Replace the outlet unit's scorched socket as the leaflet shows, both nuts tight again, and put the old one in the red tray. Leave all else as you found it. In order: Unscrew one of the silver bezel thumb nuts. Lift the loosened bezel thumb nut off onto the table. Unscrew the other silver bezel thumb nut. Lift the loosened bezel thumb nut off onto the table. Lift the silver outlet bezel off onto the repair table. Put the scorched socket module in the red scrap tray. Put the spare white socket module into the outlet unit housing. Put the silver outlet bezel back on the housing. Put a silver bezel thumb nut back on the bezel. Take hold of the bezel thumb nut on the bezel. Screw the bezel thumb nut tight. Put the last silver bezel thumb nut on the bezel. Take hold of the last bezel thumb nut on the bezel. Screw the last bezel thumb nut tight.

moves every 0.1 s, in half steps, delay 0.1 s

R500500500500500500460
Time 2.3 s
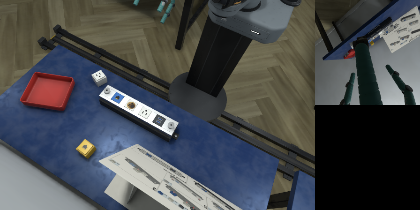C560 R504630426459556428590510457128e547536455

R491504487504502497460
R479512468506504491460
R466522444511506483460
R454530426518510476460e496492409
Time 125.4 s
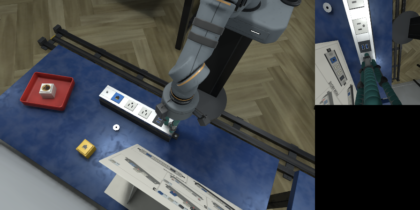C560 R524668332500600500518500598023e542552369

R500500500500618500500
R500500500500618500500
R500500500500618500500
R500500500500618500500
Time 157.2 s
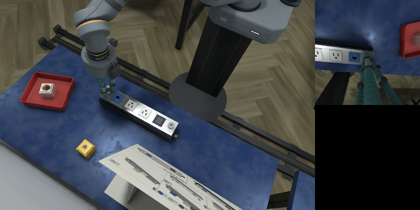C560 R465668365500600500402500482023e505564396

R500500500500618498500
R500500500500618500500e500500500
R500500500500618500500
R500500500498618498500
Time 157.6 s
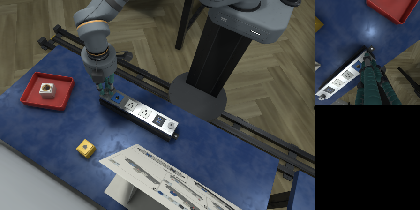C560 R465668365500600500425500566022e505564395

R500500500498618500500
R500500500498618500500
R500500500498618500500
R500500500500618500500
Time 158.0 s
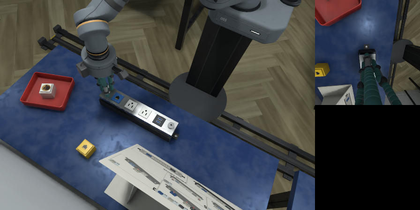C560 R465668365500600500505500600022e506563394

R500500500500618498500
R500500500498618498500
R500500500498618500500
R500500500500618500500
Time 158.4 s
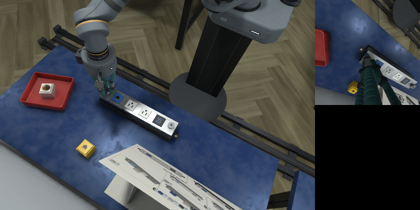C560 R465668365500600500581500559022e507563392

R500500500500618500500
R500500500500618500500
R500500500500618500500
R500500500498618498500
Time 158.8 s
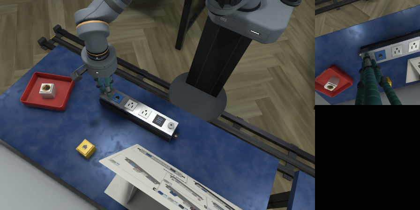C560 R465668365500600500596500473022e508564390

R500500500498618498500
R500500500500610500500
R500500500500568500500
hold
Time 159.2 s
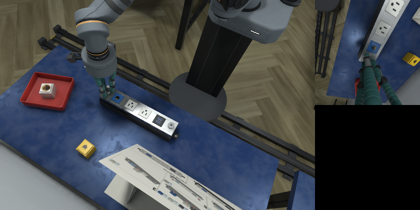C560 R465668365500600500553500415022e510565389

hold
R500500500500500500500
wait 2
R500500500500450500510
R500500500500402500508
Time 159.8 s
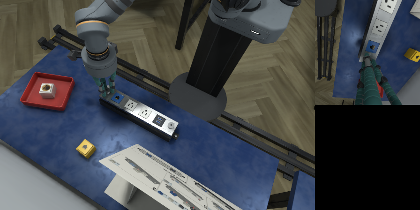C560 R465668365500600500556500417022e509564389

R500500500500384500500
R500500500500384502500
R500500500500384502500
R500500500502384500500
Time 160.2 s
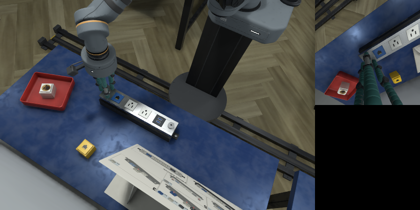C560 R465668365500600500599500489030e508563391

R498500502502384500500
R498500500500384500500
R500500500500384500500
R502500500500384500500
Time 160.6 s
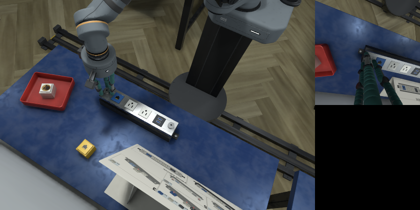C560 R464668365500600500571500570030e507563392

R500500500500384500500
R500500500500384500500
R500500500500384500500
R500500500500384500500
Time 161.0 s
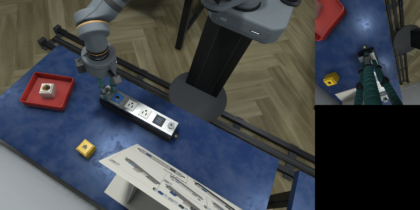C560 R465668365500600500491500600030e506563393

R500500500500384500500
R500500500502384500500
R500500500502384500500
R500500500500384500500e495504513
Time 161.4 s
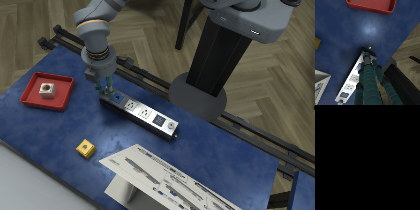C560 R465668365500600500417500556030e505563395

R500500500500384500500
R500500502500384500500
R500502500500384500500
R500500498500384500500
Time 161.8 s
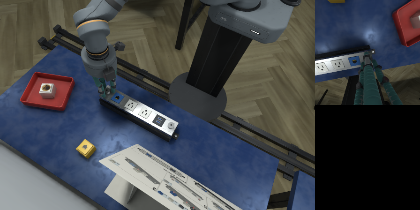C560 R464668365500600500404500472030e504564397

R500500500500384500500
R500500500500384502500
R500500500500384502500
R500500500500392500500
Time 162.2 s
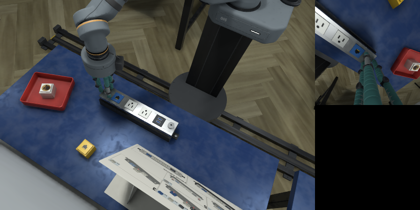C560 R465668365500600500461500408030e504565398

R500500500500432500500
hold
hold
hold
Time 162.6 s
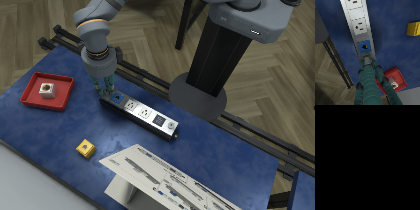C560 R465668365500600500501500400031e504565398

R500500500500548500487
R500500500500598500500
R500500500500616500500
R500500500500616498500
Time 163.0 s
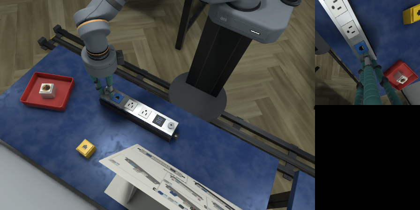C560 R465668365500600500456500410023e504564397

R500500500500616498500
R500500500500616498500
R500500500500616500500
R500500500500616500500e500500502
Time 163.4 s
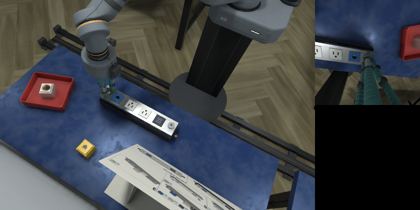C560 R465668365500600500403500477022e505564395

R500500500498616500500
R500500500498616500500
R500500500498618498500
R500500500498618498500
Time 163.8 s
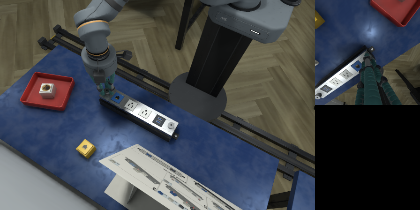C560 R465668365500600500421500561022e505563395

R500500500500616500500
R500500500500616500500
R500500500500616500500
R500500500498610500500
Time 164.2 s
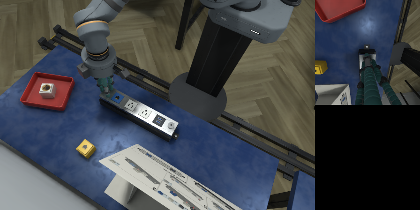C560 R465668365500600500497500600022e506563394

R500500500498584500500
R500500500500554500500
R500500500500540500500
R500500500500538500500
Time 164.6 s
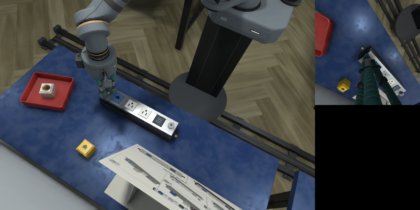C560 R465668365500600500551500586022e506563393

R500500500500538500500
R500500500500538500500
R500500500500540500500
R500500500500538498500
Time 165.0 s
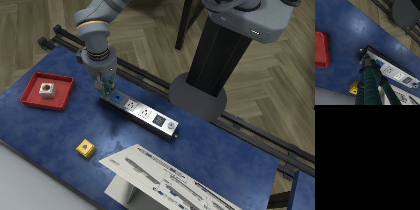C560 R465668365500600500574500567022e507563392

R500500500500538498500
R500500500498538500500
R500500500498538500500
R500500500500544500500
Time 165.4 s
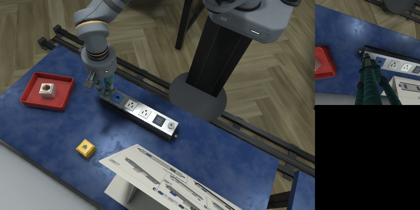C560 R465669365500600500590500543022e507563392

R500500500500572500500
R500500500500600500500
R500500500500614500500
R500500500500616498500
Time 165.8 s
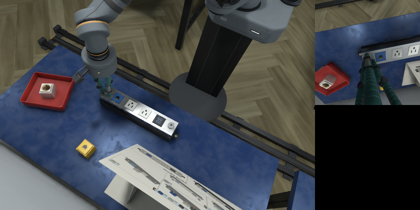C560 R465669365500600500599500483022e508563390

R500500500500616498500
R500500500500470502500
R500500500500422502500
hold
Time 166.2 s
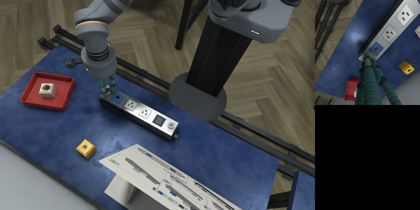C560 R465669365500600500591500459023e508564390

hold
hold
R500500500500500500513
hold
